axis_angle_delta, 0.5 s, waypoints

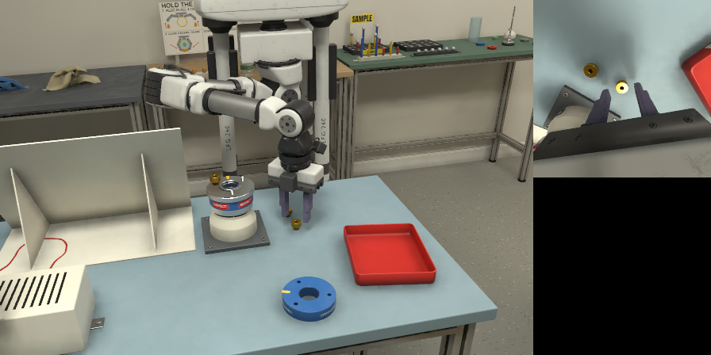R 659 -18 41, 0 0 -100, 57 82 0, 42. Base. Camera 1557 -156 588, -89 7 -45, 10 99 -4

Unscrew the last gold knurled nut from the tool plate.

position: -0.1 -0.8 10.4; rotation: 0.00 0.00 -1.00 30.2
base: 0.0 0.0 0.0
